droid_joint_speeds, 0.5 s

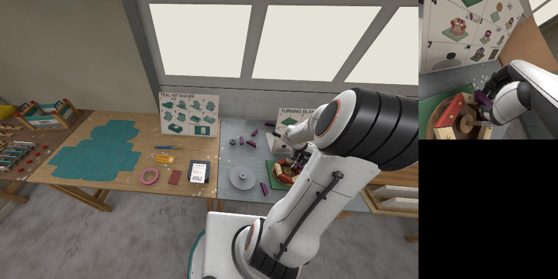R joints 22 16 125 -82 39 81, 486 -301 102, -21 -16 -97, 53 -85 2, 23, tips 21 45 176, 33 89 177, 9 89 177, -15 61 79, -31 60 72. Torso joints 576. Base. Camera 19 162 799, 65 6 -76, 9 -100 0

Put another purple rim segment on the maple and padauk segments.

[-0.05, -0.17, -0.01, 0.21, 0.03, -0.34, 0.77, 0.000, -0.008, 0.000, 0.000, 0.004, 0.000, 0.000, 0.006, 0.000, 0.003, -0.004, 0.011, -0.002, -0.003, 0.009, 0.000, 0.000, 0.000, 0.000]
